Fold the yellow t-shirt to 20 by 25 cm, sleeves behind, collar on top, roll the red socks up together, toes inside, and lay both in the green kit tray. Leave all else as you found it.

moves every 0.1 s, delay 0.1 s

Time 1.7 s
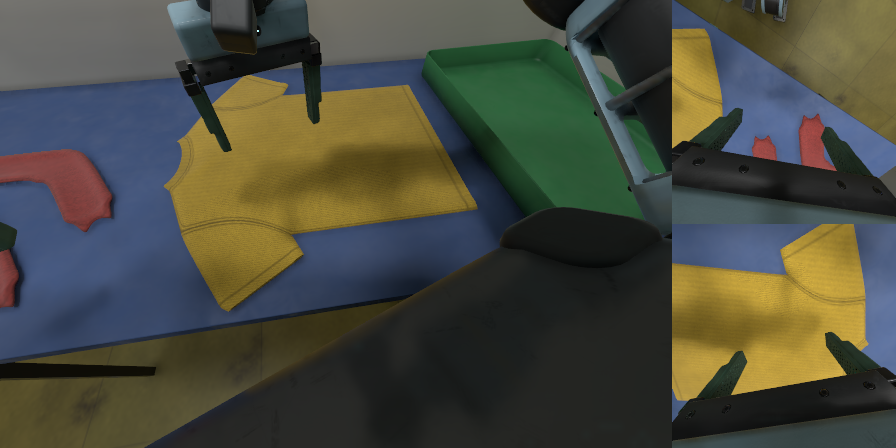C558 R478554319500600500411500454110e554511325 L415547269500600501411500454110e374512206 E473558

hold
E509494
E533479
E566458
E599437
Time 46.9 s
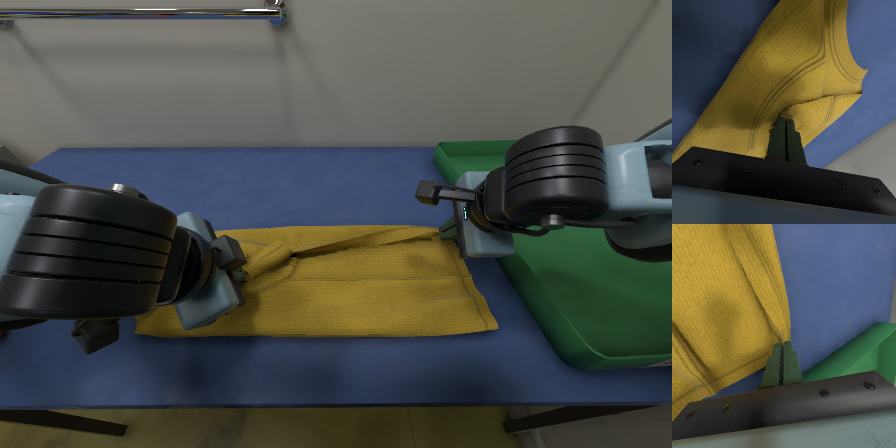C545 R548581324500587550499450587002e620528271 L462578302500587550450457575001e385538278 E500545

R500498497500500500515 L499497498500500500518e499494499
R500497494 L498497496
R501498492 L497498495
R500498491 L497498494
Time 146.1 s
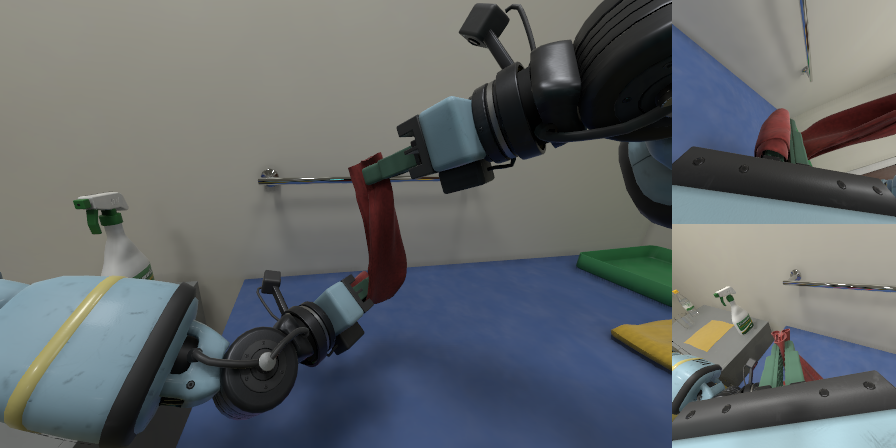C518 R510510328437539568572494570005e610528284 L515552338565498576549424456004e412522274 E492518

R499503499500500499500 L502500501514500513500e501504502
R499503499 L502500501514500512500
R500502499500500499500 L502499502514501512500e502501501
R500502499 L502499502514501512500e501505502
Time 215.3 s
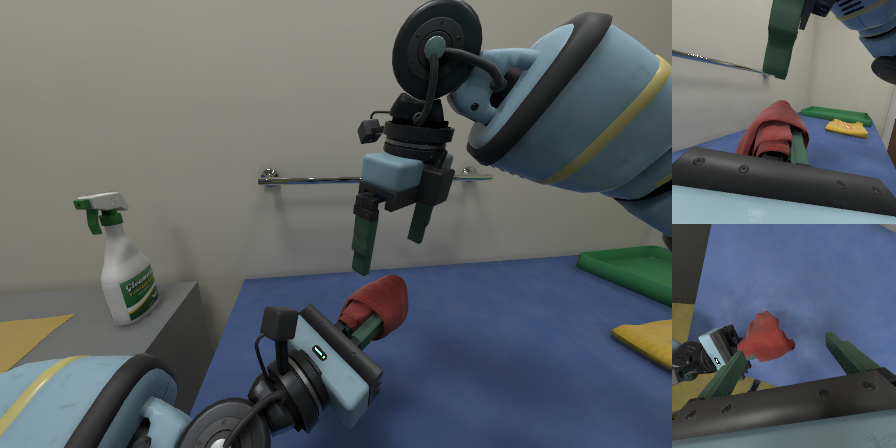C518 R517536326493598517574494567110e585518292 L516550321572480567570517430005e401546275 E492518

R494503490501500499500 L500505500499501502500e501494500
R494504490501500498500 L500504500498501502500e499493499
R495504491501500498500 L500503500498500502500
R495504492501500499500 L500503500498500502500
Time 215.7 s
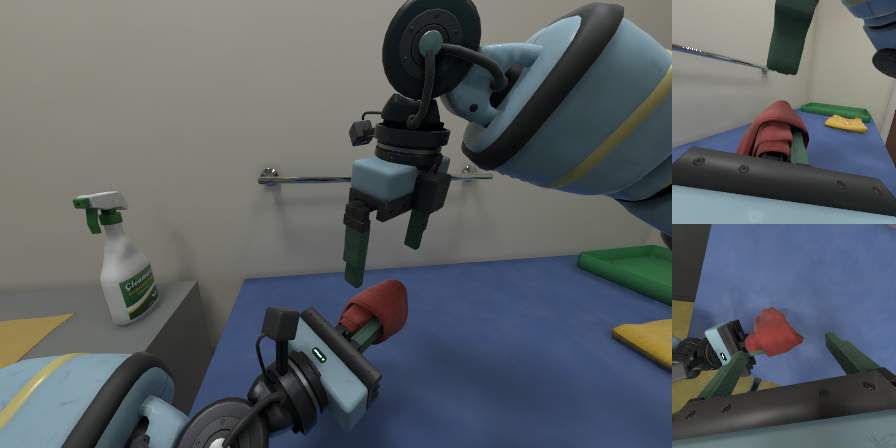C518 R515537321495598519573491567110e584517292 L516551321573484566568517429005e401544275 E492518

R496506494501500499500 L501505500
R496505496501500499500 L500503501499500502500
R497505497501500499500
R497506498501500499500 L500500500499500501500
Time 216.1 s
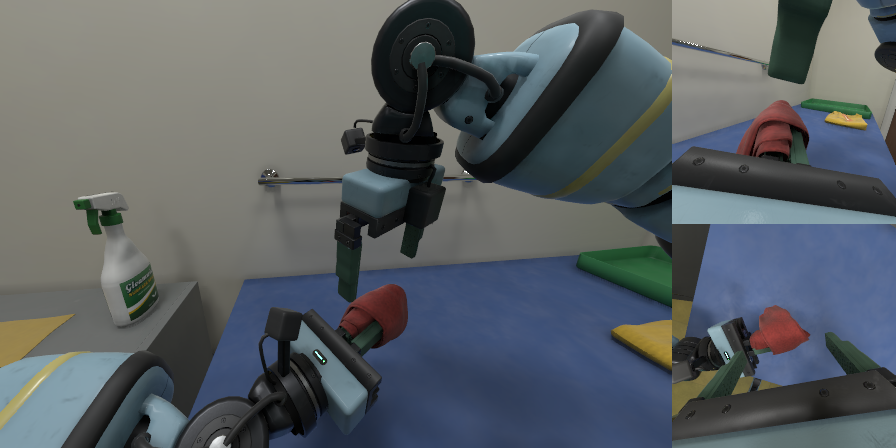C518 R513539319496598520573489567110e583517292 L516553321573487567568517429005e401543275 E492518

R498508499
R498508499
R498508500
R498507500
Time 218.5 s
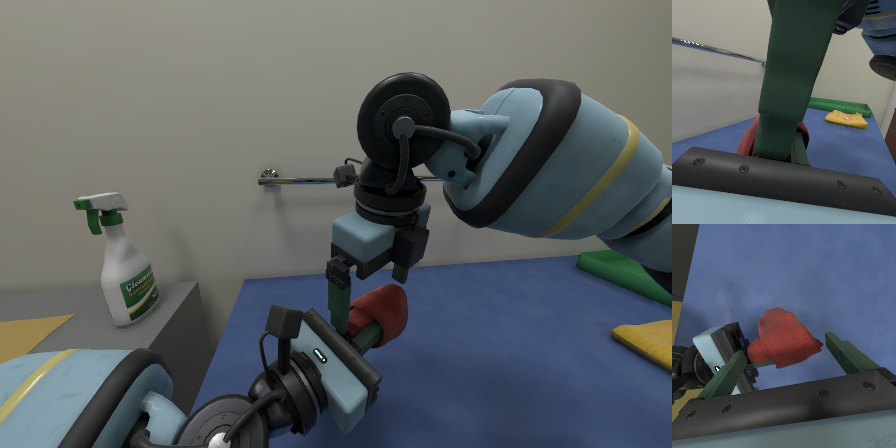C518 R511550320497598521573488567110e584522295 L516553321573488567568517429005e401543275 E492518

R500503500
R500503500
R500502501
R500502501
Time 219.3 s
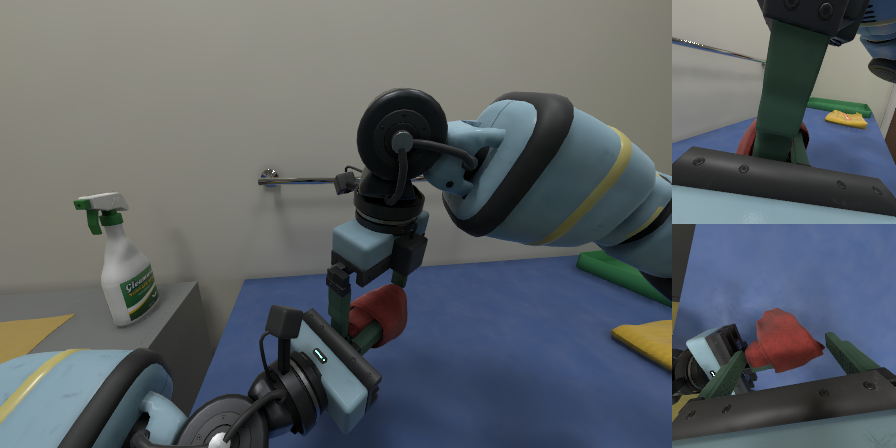C518 R511552320497598521573488567110e584523295 L516553321573488567568517429005e401543275 E492518

R500501500
hold
hold
L500499500500500500507
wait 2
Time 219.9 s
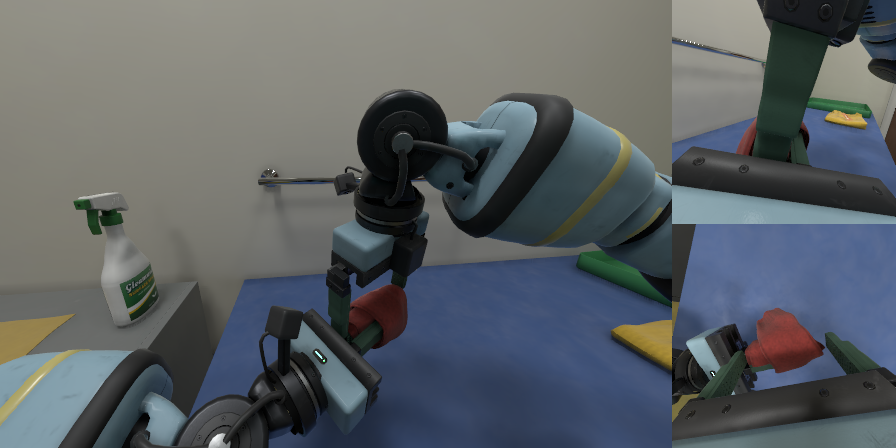C518 R511552320497598521573488567110e584524295 L516553321573488567568517429011e401543275 E492518

hold
R500501500 L500500500
L500500499
L500500498
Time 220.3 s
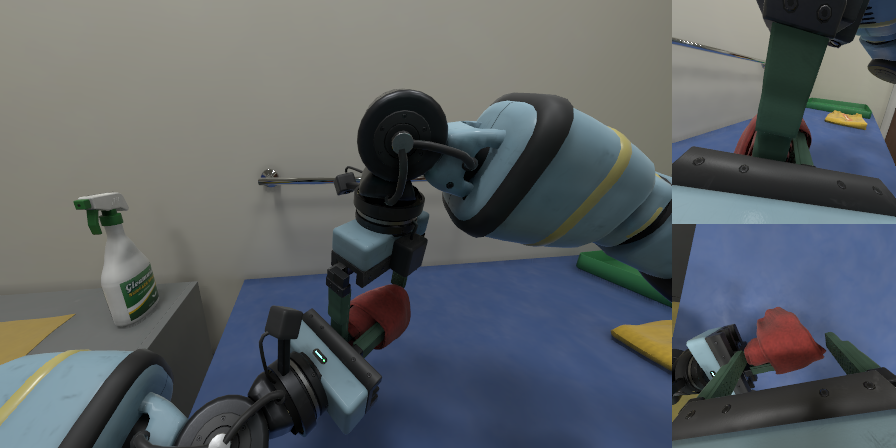C518 R511552320497598521573488567110e584524295 L516553321573487567568517429011e401543275 E492518

L499500498
L499500498
L498500498
L497500497
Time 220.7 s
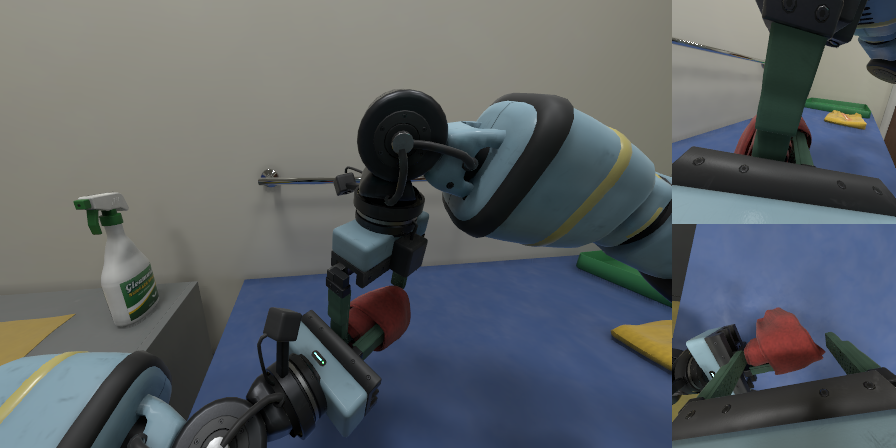C518 R511552320497598521573488567110e584524295 L516553320573487567568517429012e401543275 E492518

L497499497
L497499497
L497498497
L497498497
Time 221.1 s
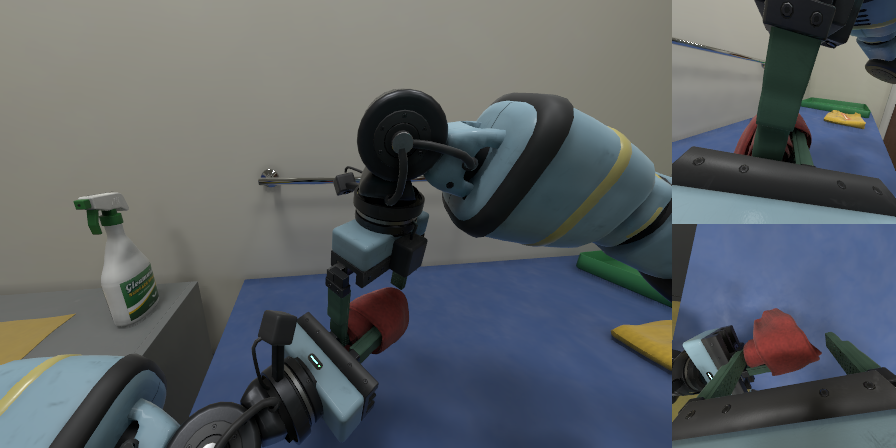C518 R511552320496598520573489567110e584524295 L515553319573488567568517429011e400543274 E492518

L498498498
L498499498
L498499498
hold
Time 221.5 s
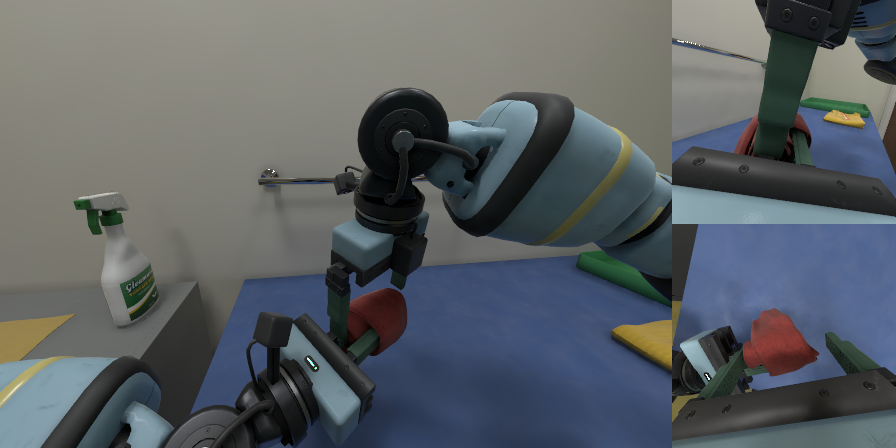C518 R511552320496598520573489567110e584524295 L514553319573488567568517429011e399543274 E492518

hold
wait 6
L498499498
L497499497
L497499497
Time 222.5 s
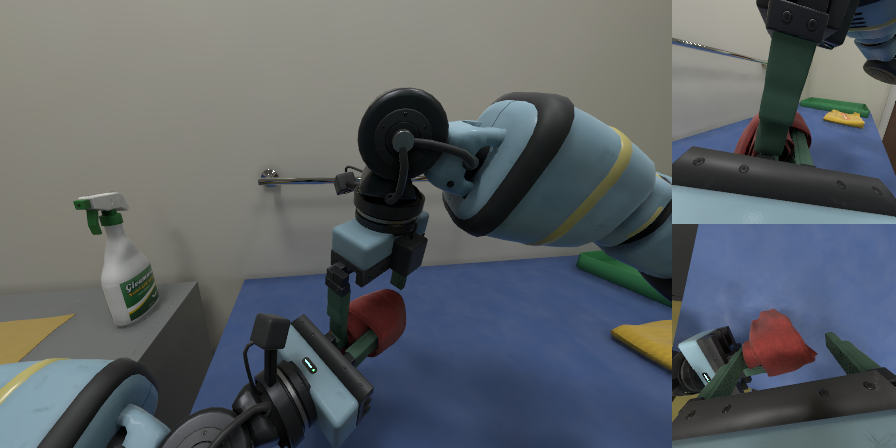C518 R511552320496598520573489567110e584524295 L514553318573488567568517429011e399543273 E492518

L497499497
L496499497
L496499496
L496499496
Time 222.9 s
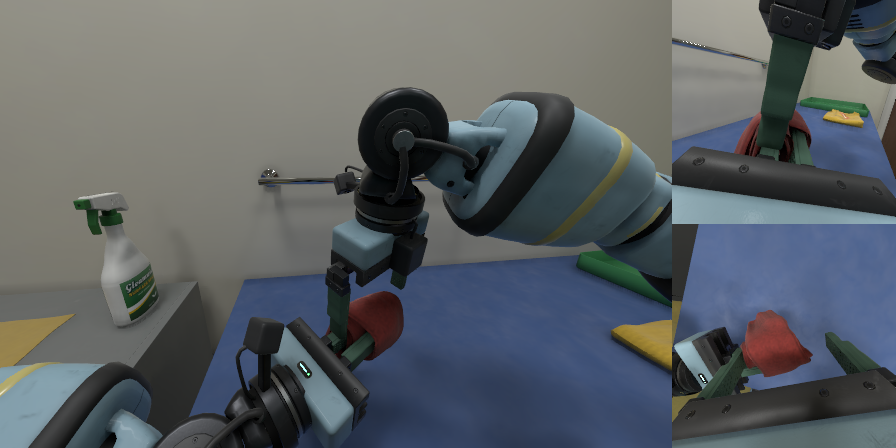C518 R511552320496598520573489567110e584524295 L513553317573488567568517429011e398543273 E492518

L496499496
L496499496
L496499497
L497499497
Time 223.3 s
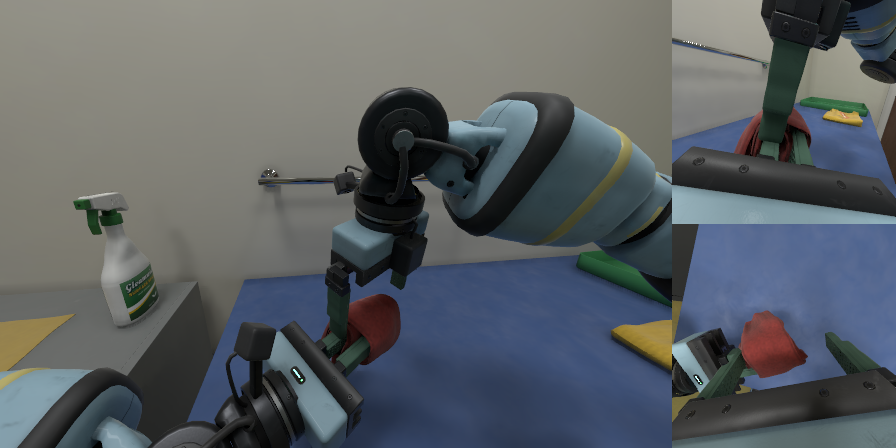C518 R511552320496598520573489567110e584524295 L511554316573488567568517429011e396543272 E492518

L497499497
L497499497
L497499497
hold
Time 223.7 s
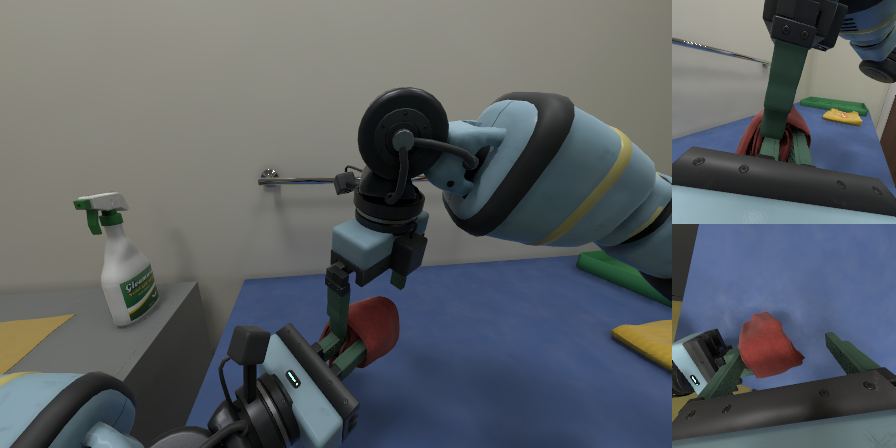C518 R511552320496598520573489567110e584524295 L510554315573488567568517429011e395543271 E492518

hold
L499499499
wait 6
L498499498
L497499497
L496499496
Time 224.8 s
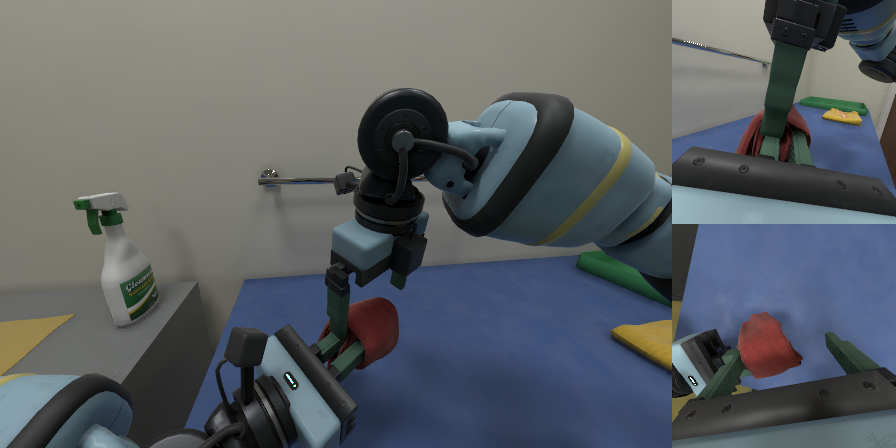C518 R511552320496598520573489567110e584524295 L510554315573488567568517429011e395543271 E492518

L496499497
L497499497
L497499497
L497499497
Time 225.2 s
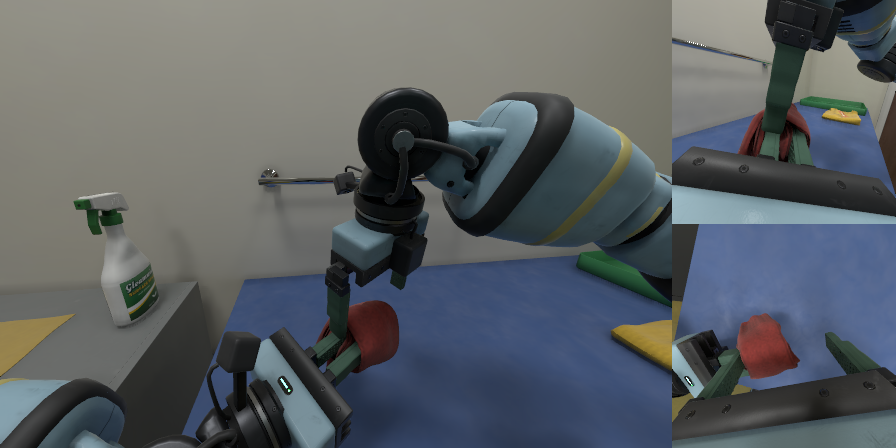C518 R511552320496598520573489567110e584524295 L509554313573488567568517429012e394544270 E492518

L497499497
L497499497
L497499497
hold
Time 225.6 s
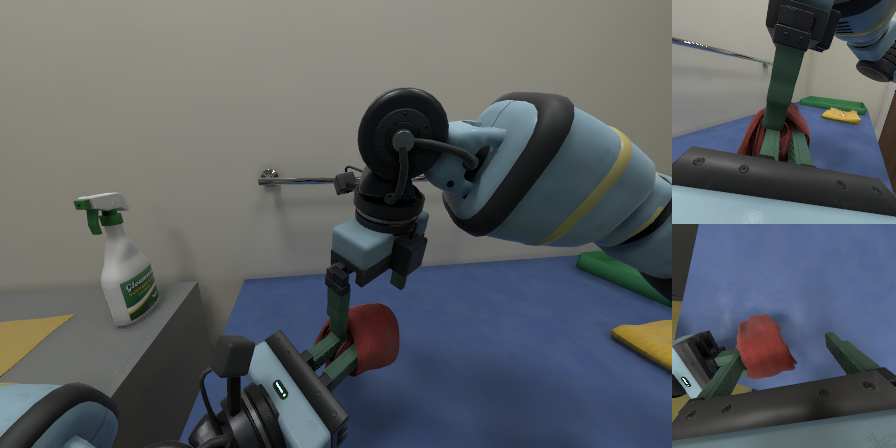C518 R511552320496598520573489567110e584524295 L508554313573488567568517429011e393544269 E492518

L499499499
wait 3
R501501501 L499499499500500500494
R501500501 L499499499500500500494
L499499499501500500494
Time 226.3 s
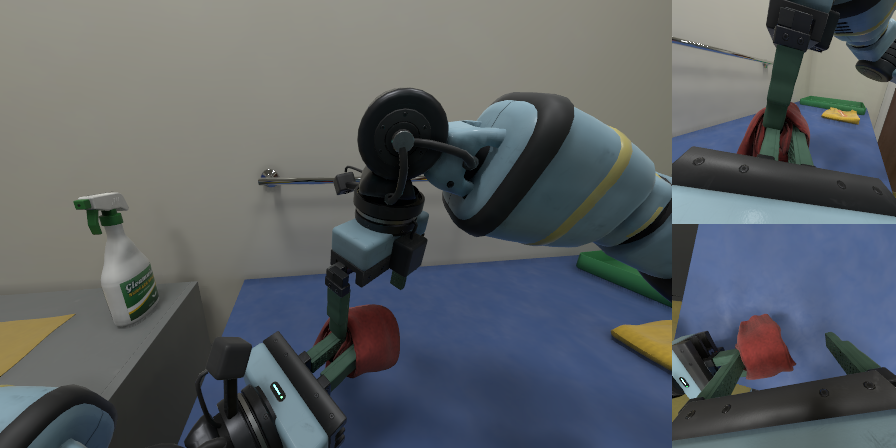C518 R511552320496598520573489567110e584524295 L507554312573488567568517428006e392544269 E492518

R501500501 L500499500
R501498500
R500495499
R499491498 L500500499500499500490
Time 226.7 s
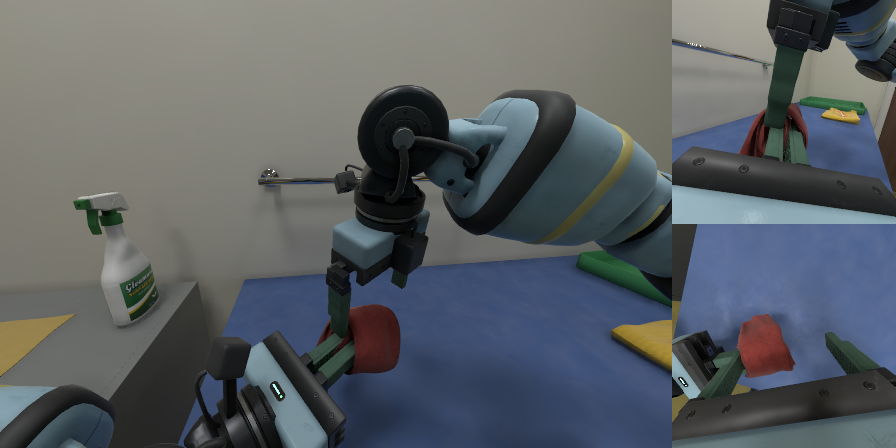C518 R511551320497598520573488567110e584523295 L507554312574488567568517428005e392544269 E492518

R499490497
R500491497
R500492498500501500500
R500495499500504500500
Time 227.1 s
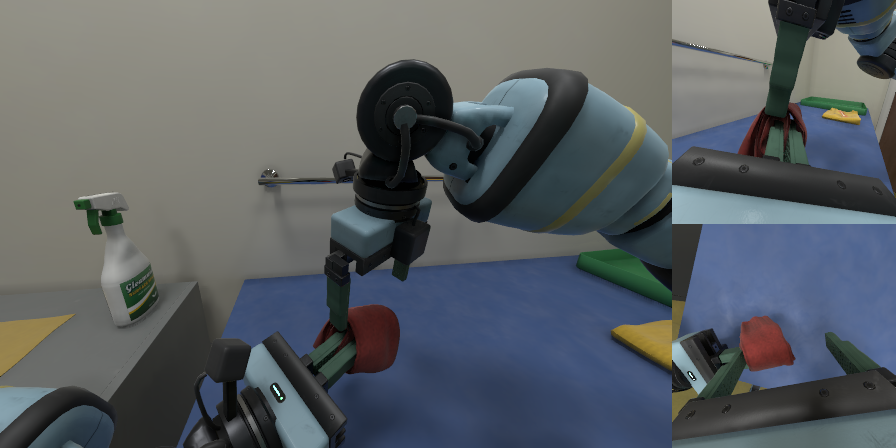C518 R511548319497598521573488567110e583521294 L507554312573488567568518429004e392544269 E492518

R500498499500508501500 L500500501
R500500500499513501500 L501500501
R501500501499516501500 L502500502e501496501
R502500502499516501500 L502500502
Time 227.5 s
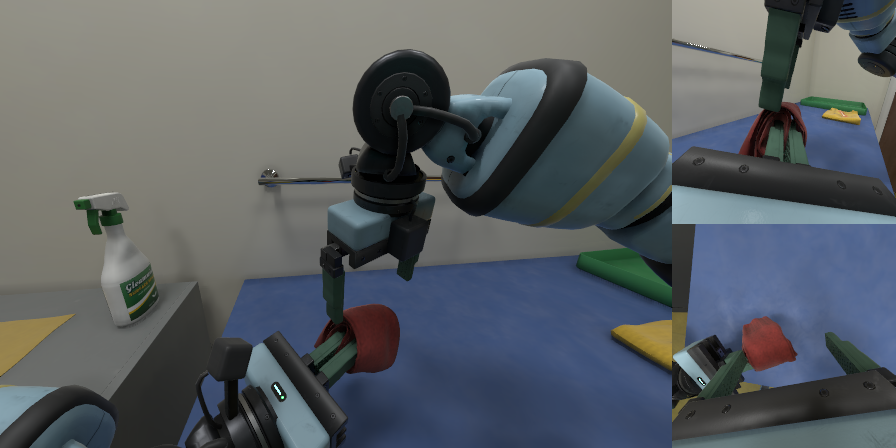C518 R511547319499598520582489556110e582520294 L508554312573488567568517429004e392544269 E492518

R503499502500517501500 L503499503
R503500502500518501500 L503500503
R502500502499518502500 L504499503
R503500503499518502500 L504499504
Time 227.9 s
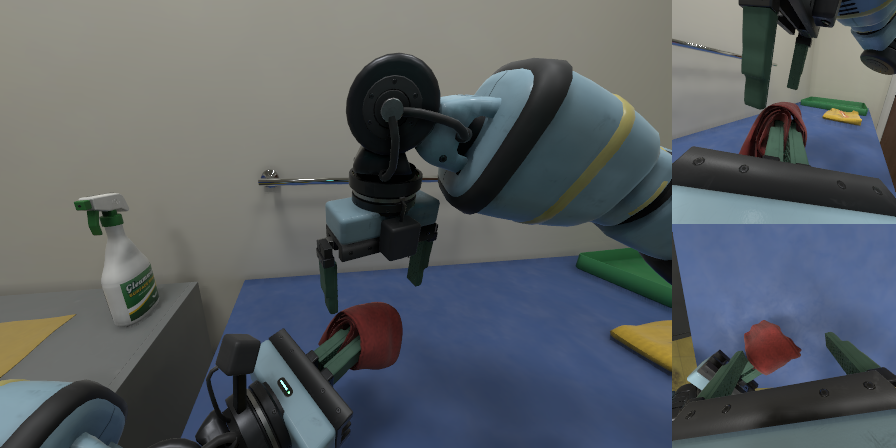C518 R512547319502598520594491533110e581519294 L509554314573488567568517429004e394543270 E492518

R504500503499518501500 L505499505
R503500503500519501500 L505499505
R503500503500519501500 L505499504
R504500502499519502500e501495497 L504499504
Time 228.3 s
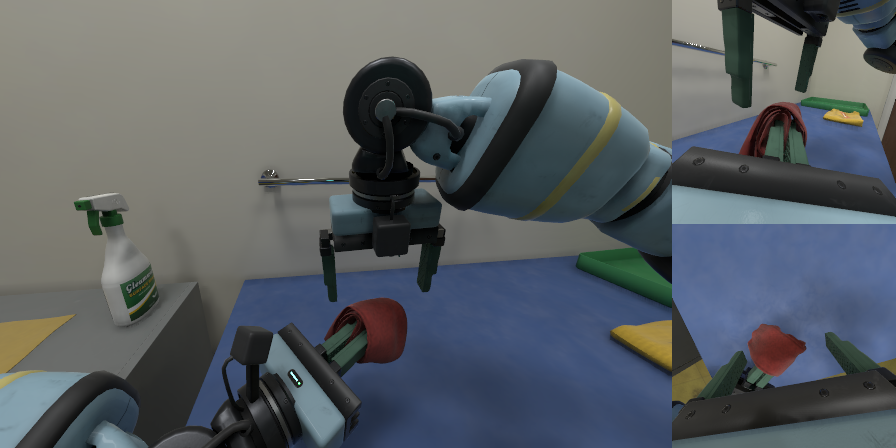C518 R513547321506598518600493505110e581518294 L511554316573488567568517429004e396543272 E492518

R504500502499519502500 L504499504
R503500503499519501500 L504499503
R502499502499519501500 L503499502
R502500501500517501500 L502500502
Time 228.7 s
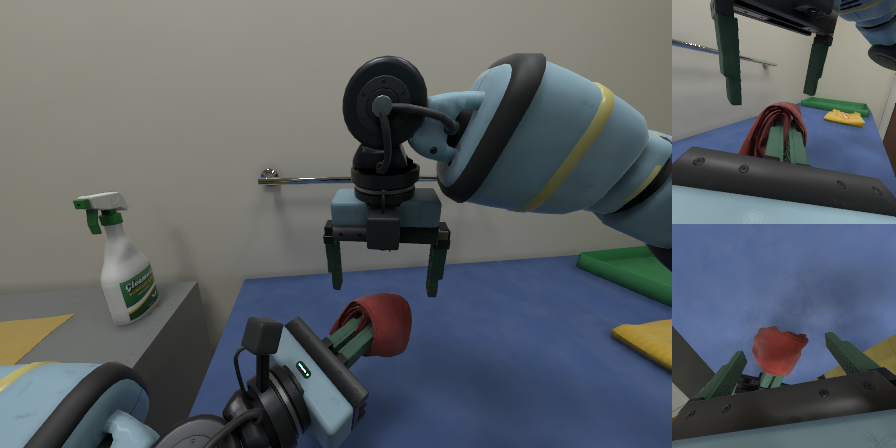C518 R515547322508599514597495477110e580516293 L513553317573488567568517429004e398542273 E492518

R502501501500516501497
R502502501500513501500 L501500501
R502503501500510501500
R502505501500508501500
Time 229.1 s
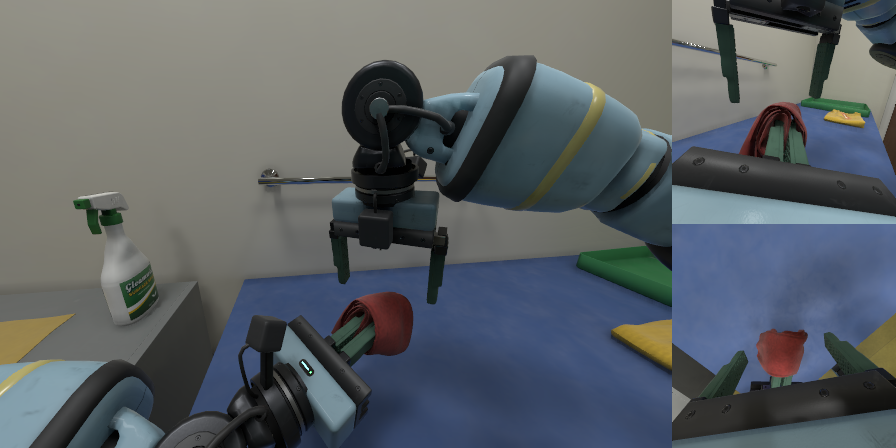C518 R516547322509599512590497456107e580516293 L513553317573488567568517429004e398542273 E492518

R501508501499508501496 L501500501
R501509501499508501500
R502510501500508500500
R502511501500507500500
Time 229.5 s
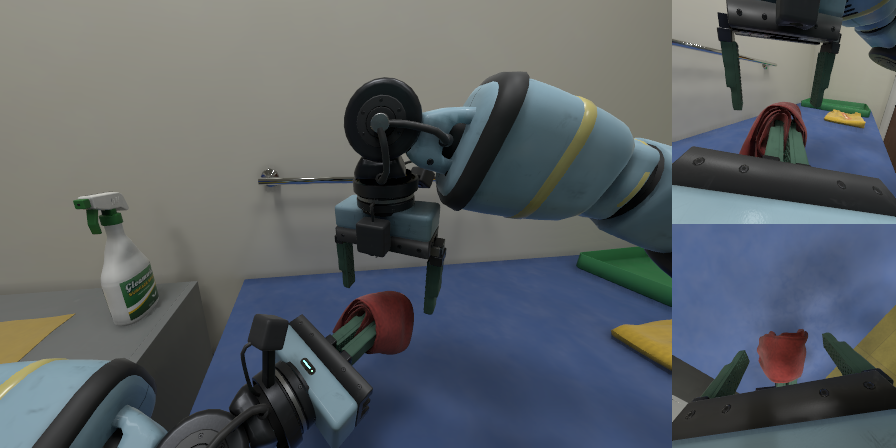C518 R516550322509599510584498446103e581517293 L514553318573488567568517429004e399542273 E492518

R501512501500507501497
R501512501500507501500
R501512500499507500500 L501500501
R500512500499507500500
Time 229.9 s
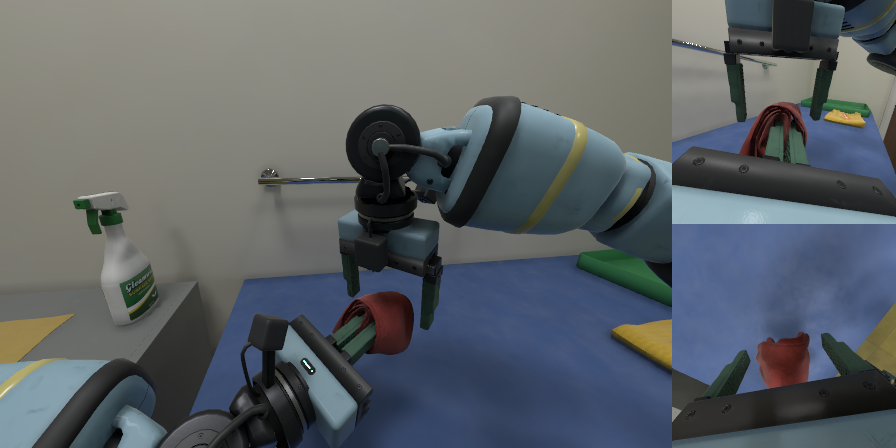C518 R517555323510599509578498437100e582519294 L514553318573488567568517429004e399542273 E492518

R500512500500506501496
R501512500500506501500
R501511500500506500500
R500510501500505500500
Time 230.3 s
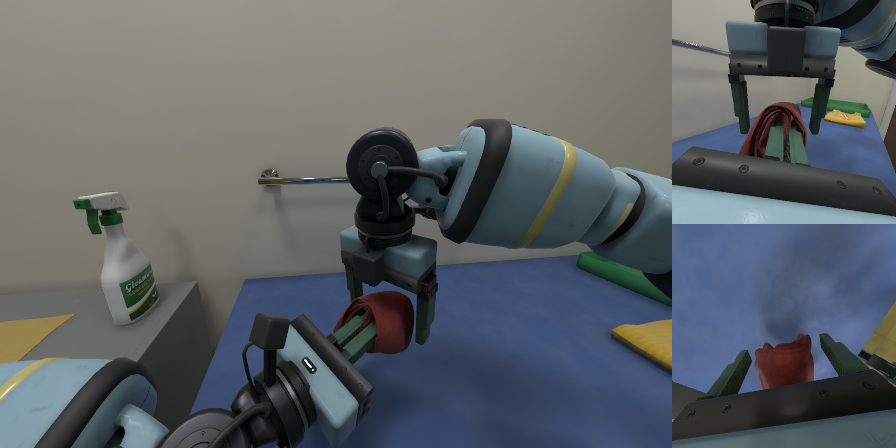C518 R517561323510599508571498430096e583522295 L514553318573488567568517429004e399542273 E492518

R500509500500504501500
R501506500500503501500
hold
hold
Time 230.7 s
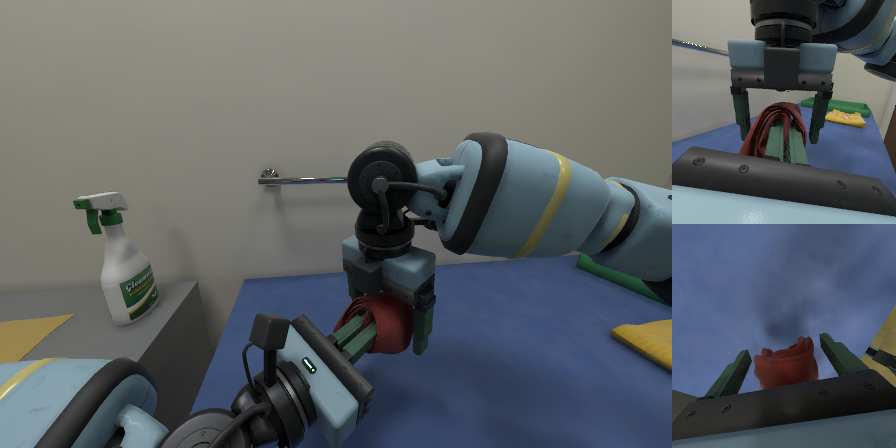C518 R517564323510599507567499426096e584523295 L514553318573488567568517429004e399542273 E492518

hold
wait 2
R500500500500500500497
R500500500500500500496
R500500499500500500497
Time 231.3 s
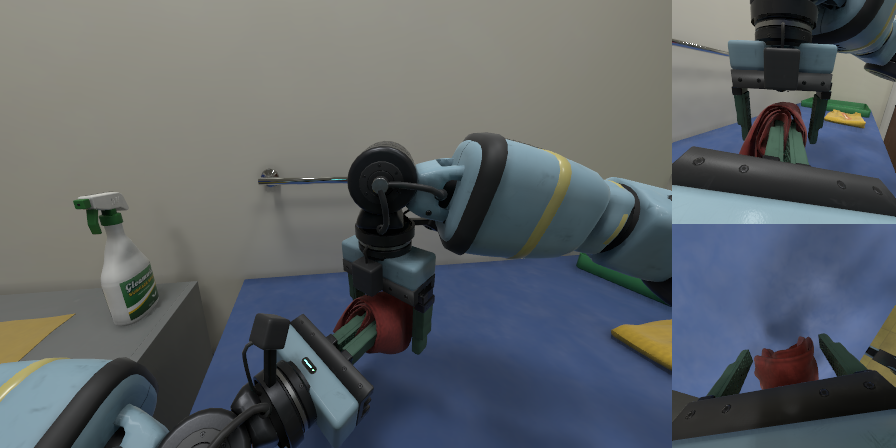C518 R517564323510599507567499426092e584523295 L514553318573488567568517429004e399542273 E492518

hold
R500500500500500500497
hold
R500500500500500500497
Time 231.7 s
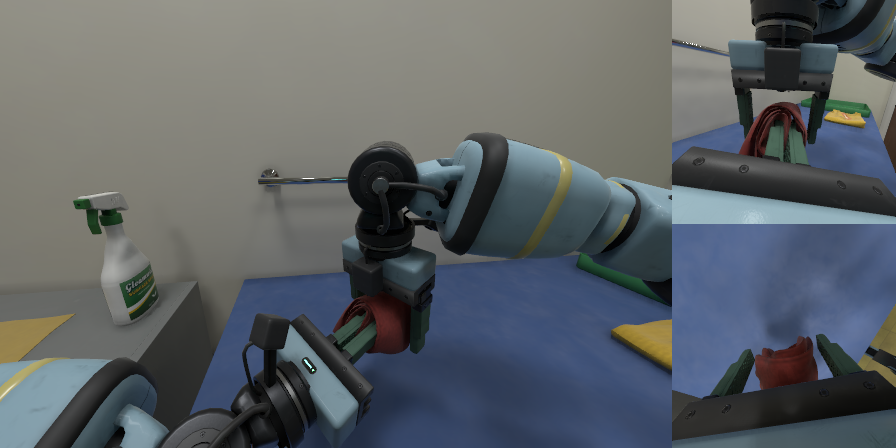C518 R517564323510599507567499426087e584523295 L514553318573488567568517429004e399542273 E492518

hold
R500501500500500500497
R500501500
R500501499500500500497
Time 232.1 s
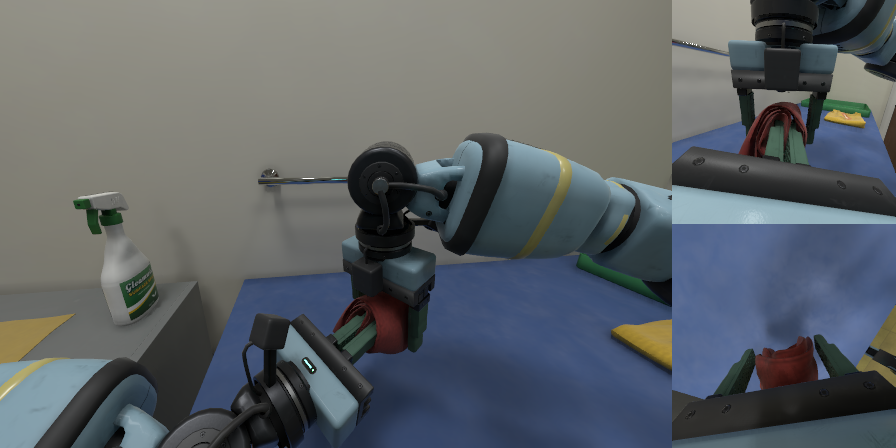C518 R517564323510599507567499426081e584523295 L514553318573488567568517429004e399542273 E492518

hold
R500500500500500500497
hold
R500500500500500500497
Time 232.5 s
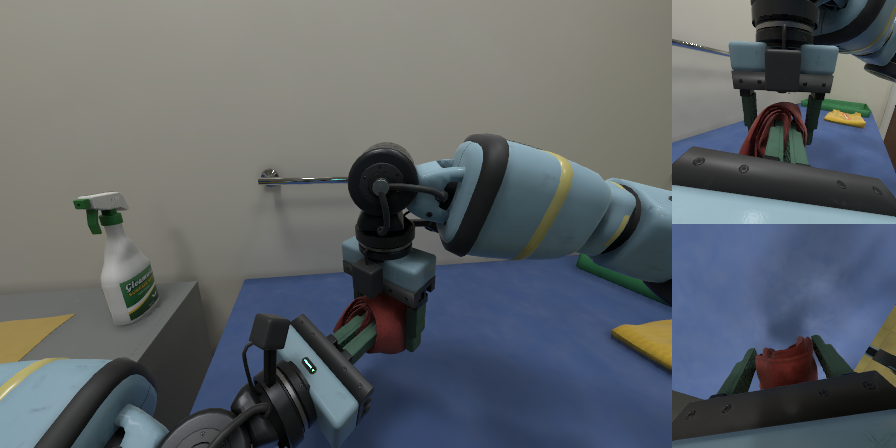C518 R517564322510599507567499426075e584523295 L514553318573488567568517429004e399542273 E492518

hold
R500500500500500500497
hold
R500501500500500500497
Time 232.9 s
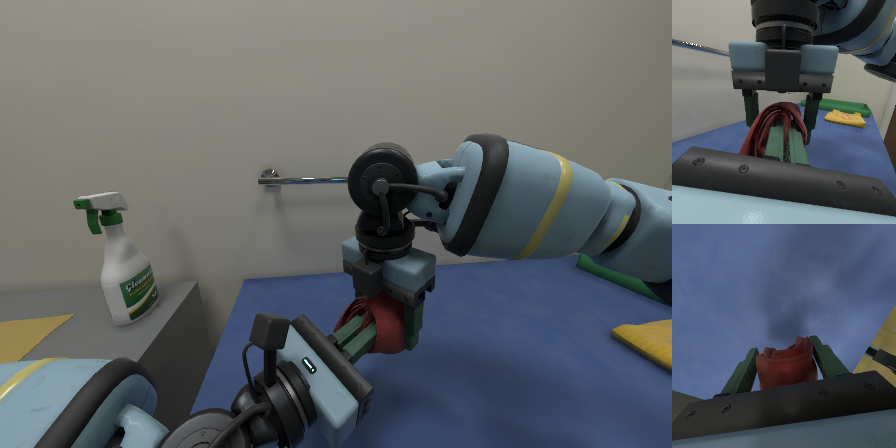C518 R517564322510599507567499426069e584523295 L514553318573488567568517429004e399542273 E492518

hold
R500500499500500500497
hold
R500500500500500500497
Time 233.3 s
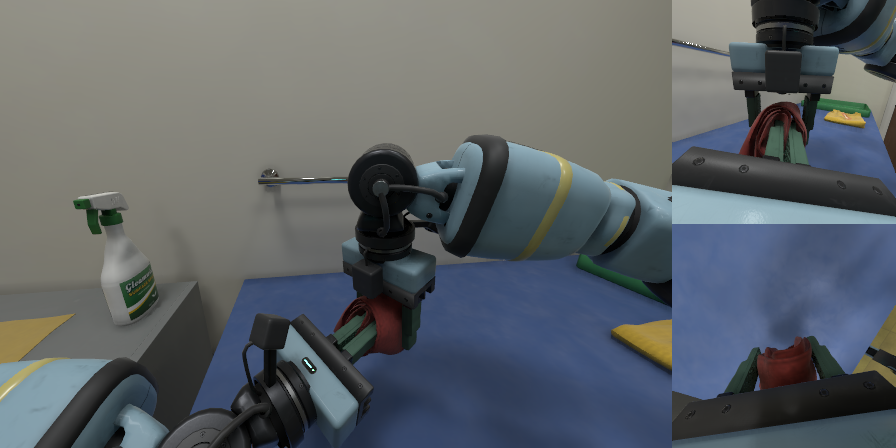C518 R517564322510599507567499426063e584523295 L514553318573488567568517429004e399542273 E492518

hold
R500500500500500500497
hold
R500500500500500500497
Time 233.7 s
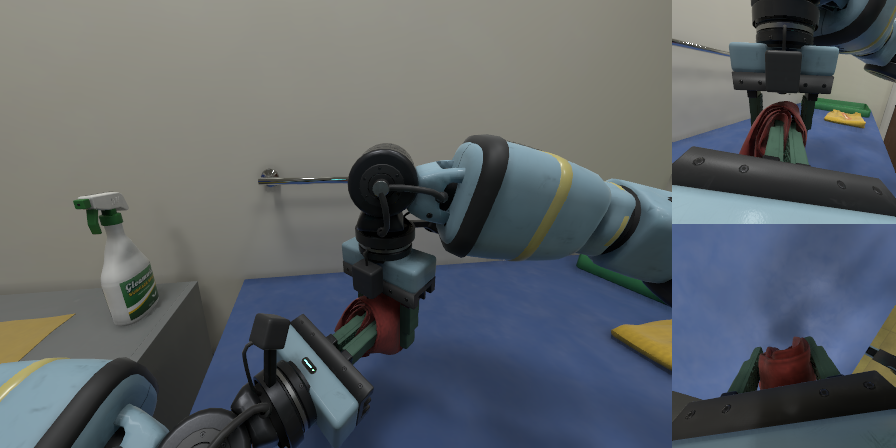C518 R517564322510599507567499426057e584523295 L514553318573488567568517429004e399542273 E492518

hold
hold
hold
R500500500500500500497
R500500500500500500496
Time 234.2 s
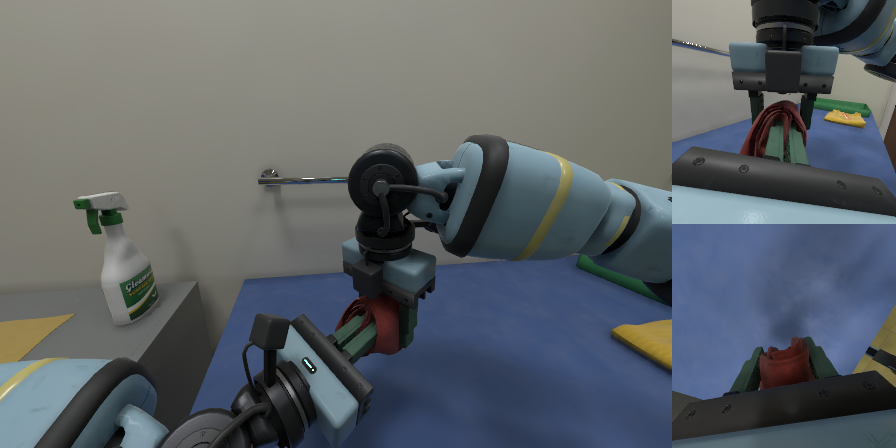C518 R517564322510599507567499426051e584523295 L514553318573488567568517429004e399542273 E492518

R500500500500500500497
hold
R500500500500500500497
hold
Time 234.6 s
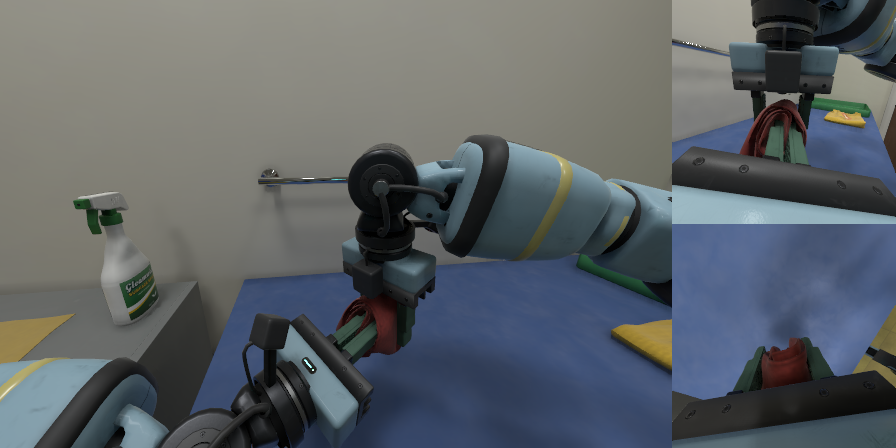C518 R517564322510599507567499426045e584524295 L514553318573488567568517429004e399542273 E492518

R500500500500500500497
hold
R500500500500500500497
hold
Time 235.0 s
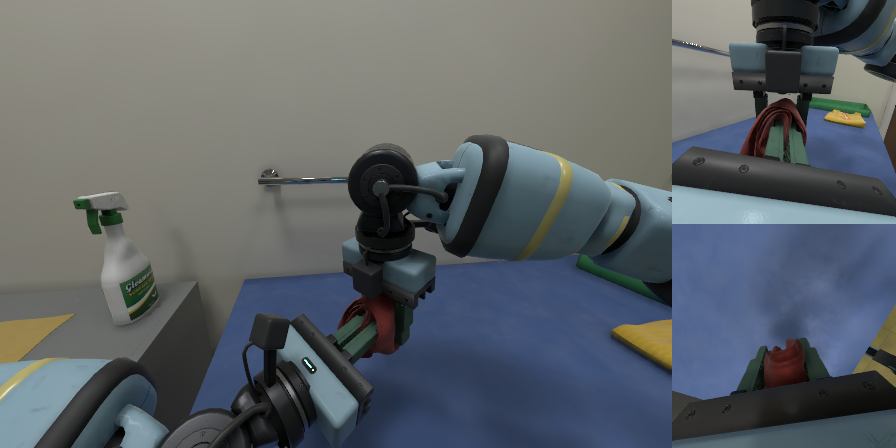C518 R517564322510599507567499426039e584524295 L514553318573488567568517429004e399542273 E492518

hold
hold
R500500500500500500497
R500500500500500500496
R500500500500500500497
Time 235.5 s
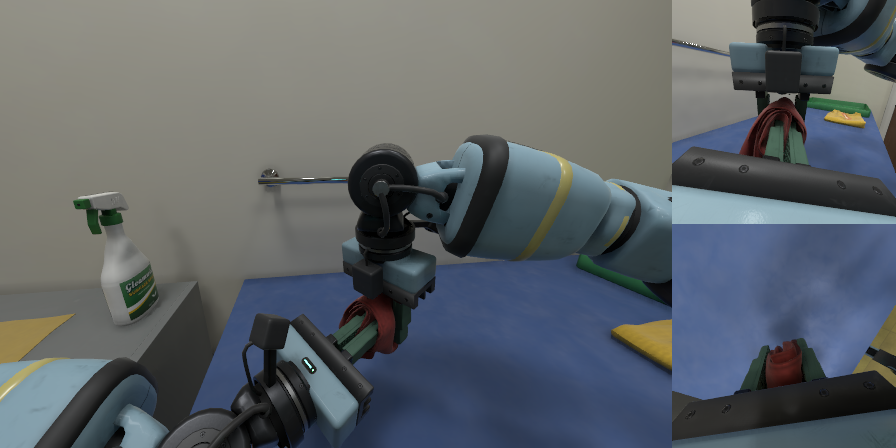C518 R517564322510599507567499426035e584524295 L514553318573488567568517429004e399542273 E492518

hold
R499499500500500500497
hold
R500500500500500500497
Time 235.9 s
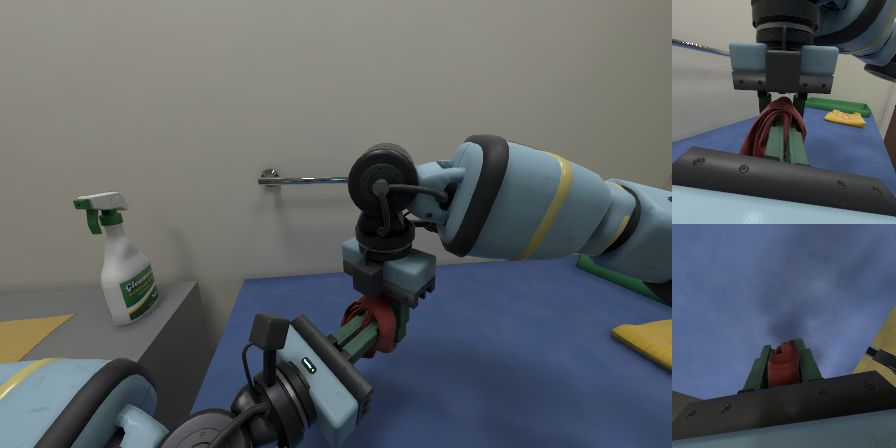C518 R517564322510599507567499426031e584523295 L514553318573487567568517429004e399542273 E492518

hold
R500500499499500500497
hold
R499500500500500499497
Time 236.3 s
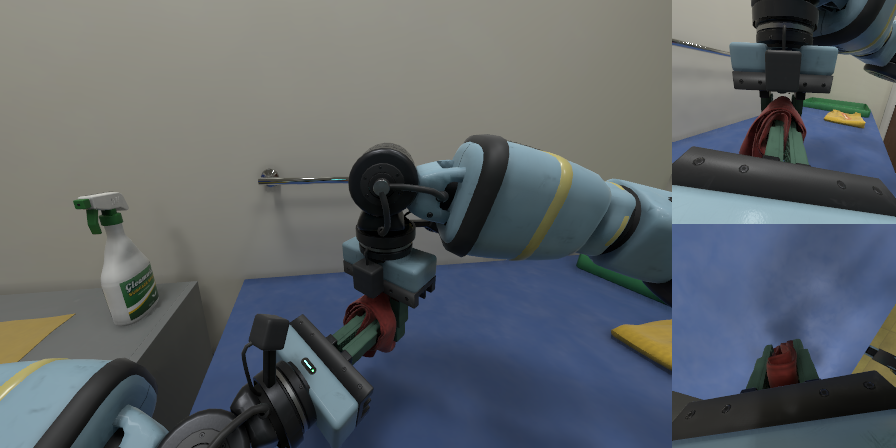C518 R517564322509599507567499426026e584524295 L514553318573488567568517429004e399543273 E492518

hold
R499500499500500500497
R500500499
R500500500500500500497
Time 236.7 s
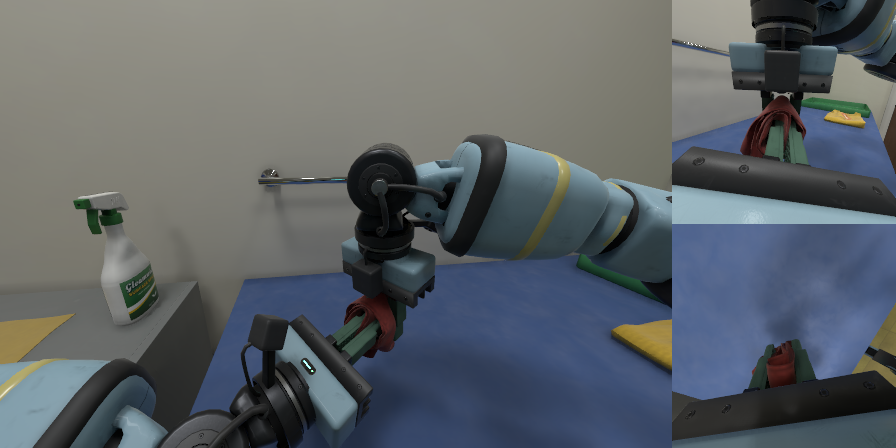C518 R517564322510599507567499426022e584523295 L514553318573488567568517429004e399543273 E492518

hold
R499500499500500500497
hold
hold
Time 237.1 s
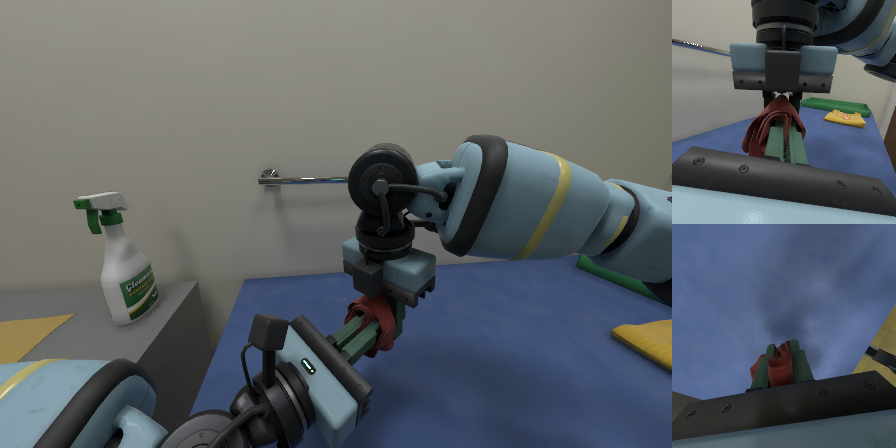C518 R517564322510599507567499426019e584524295 L514553318573488567568517429004e399543273 E492518

hold
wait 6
R499500500500500500497
R499500500500500500496
hold
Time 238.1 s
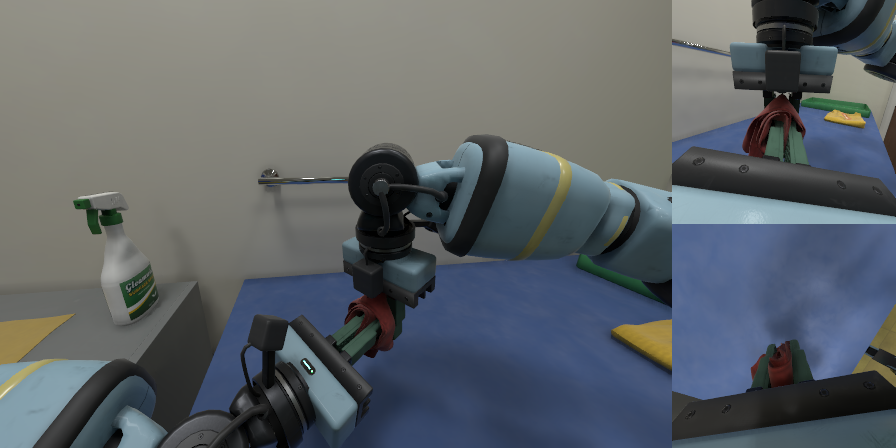C518 R517564322509599507567499426017e584524295 L514553318573488567568517429004e399543273 E492518

R499500499
hold
hold
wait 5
L501500500500501500510
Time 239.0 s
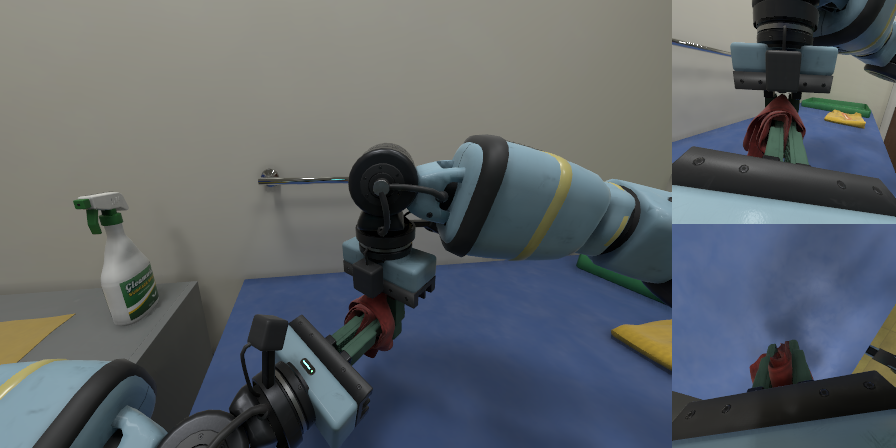C518 R517564322509599507567499426016e584524295 L513553318573488567568517429004e399543273 E492518

L501500500500501500507
L500499501
R500500499500499499497 L499499501
L499500500
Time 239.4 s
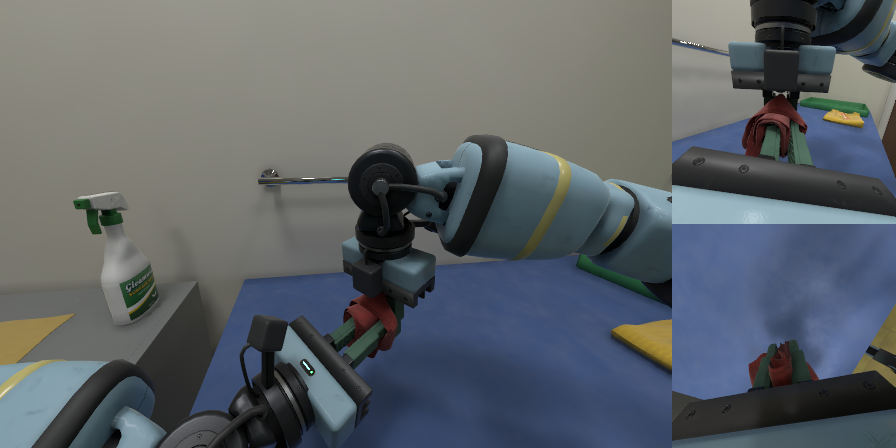C518 R517564322509599507567499426016e584524295 L514553317573488567568517429011e398543273 E492518

R500500499500500500500 L498500500
L498500500
R500500500500500500497 L498500499
L498500498
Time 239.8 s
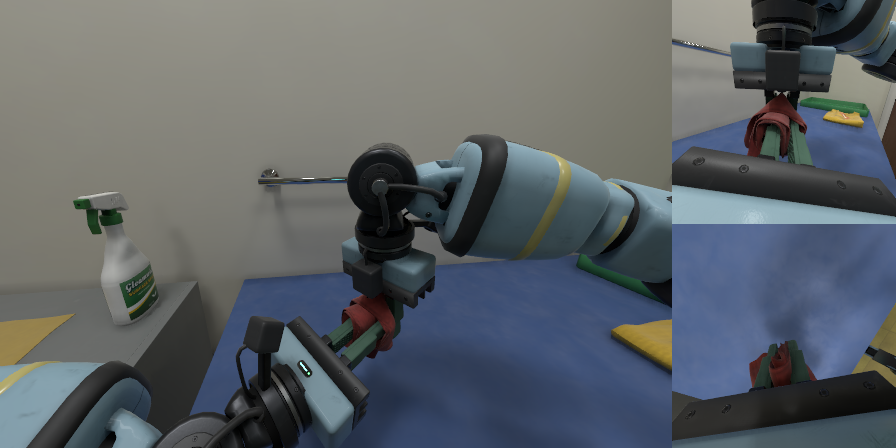C518 R517564322510599507567499426014e584524295 L513553317573488567568517429011e398543273 E492518

L498500498
L498500498
L497500498
L497501497
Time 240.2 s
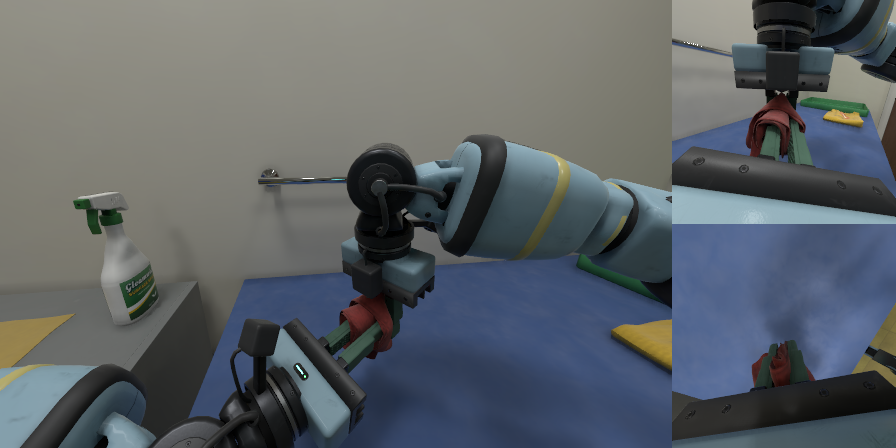C518 R517564322510599507567499426012e584524295 L512553316573488567568517429011e397543272 E492518

R500500500500500500497 L497501497
L498500498
L498500498
hold
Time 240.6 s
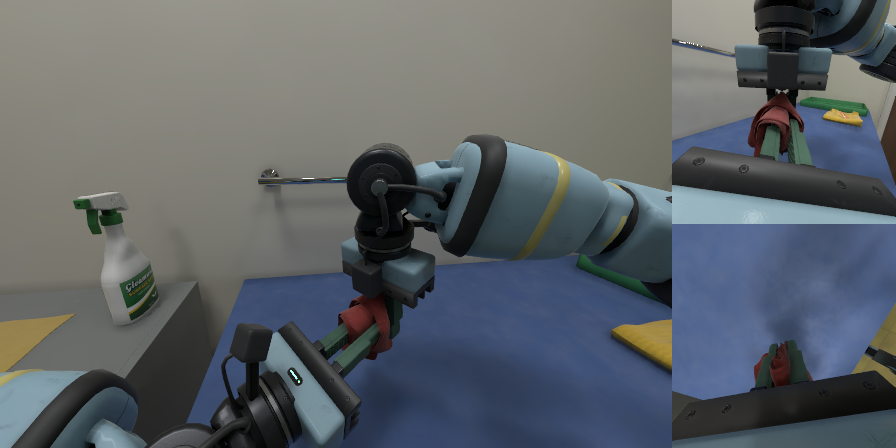C518 R517564322510599507567499426012e584524295 L511553315573488567568517429011e396543271 E492518

hold
hold
hold
hold
